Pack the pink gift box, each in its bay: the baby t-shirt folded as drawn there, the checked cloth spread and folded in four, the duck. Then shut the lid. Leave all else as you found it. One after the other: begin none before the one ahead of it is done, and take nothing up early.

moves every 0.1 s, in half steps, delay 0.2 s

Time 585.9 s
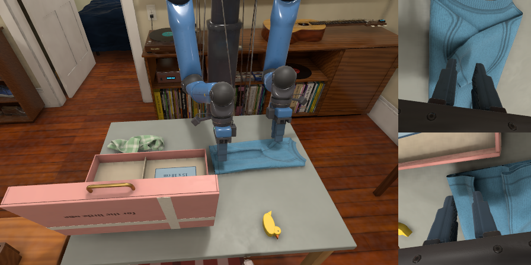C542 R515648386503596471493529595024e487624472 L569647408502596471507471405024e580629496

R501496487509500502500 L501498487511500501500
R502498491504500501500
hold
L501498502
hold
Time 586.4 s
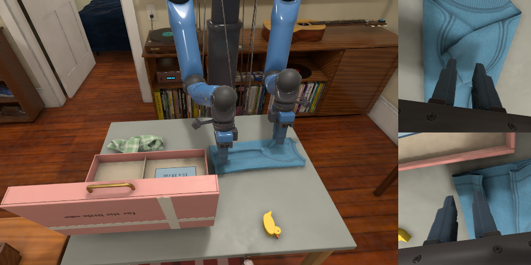C542 R516648383502598479493521598024e489620465 L569646406502598479508479402024e579627487

hold
hold
R500496500 L500496500
R500482500e500482500 L500484500e500482500
R500464500e500464500 L500466500e500464500
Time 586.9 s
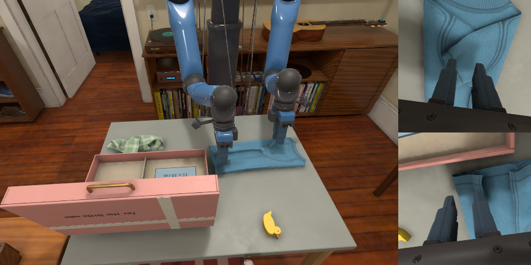C542 R516647383502598479493521597024e489620465 L569646406502598479508479403024e579627488

R501452502e501456498 L500452500e499456498
R501448502e501456496 L501446502e498458494
R500454500e501458498 L500454500e499458498
R500460500e500458500 L500460500e500458500
R500464500e499460502 L500466500e501460502
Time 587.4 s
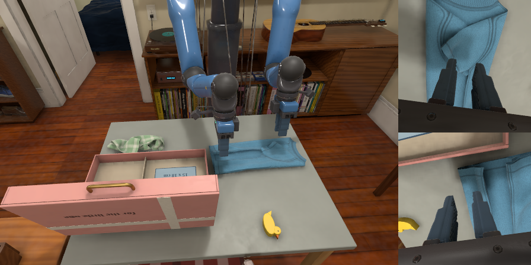C542 R516636383502598479493521597024e489612464 L569635406502598479508479403024e579618487

R500474500e499464502 L500476500e502464506
hold
hold
hold
hold
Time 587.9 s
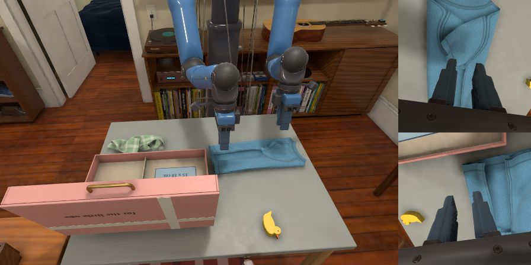C542 R516630383502598479493521597024e489602465 L569629406502598479508479403024e579609488

hold
B500501500
B499505497
B497512494
B494520490
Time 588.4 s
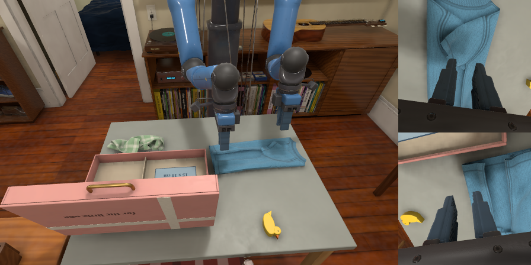C542 R516630383502598479493521597024e489603465 L569629406502598479508479403024e579609488

B492527487
B491533484
B490539482
B489544480
B488547477
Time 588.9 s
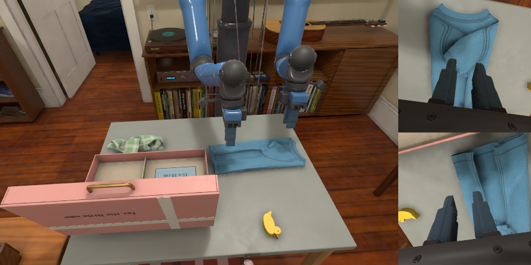C542 R522630388501598479498521598024e498603470 L577629408501598479503479402024e589609489

B487549475
B487551475
L501498502 B487553475
B487553474
B487552475
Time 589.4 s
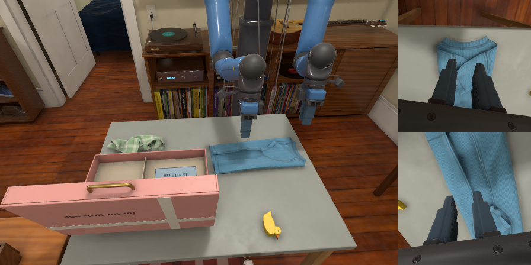C542 R537630398499598479506521598024e519603481 L593629413499598479494479402024e611609492

B487549476
B488546477
B489542479
B490538482
B492532485
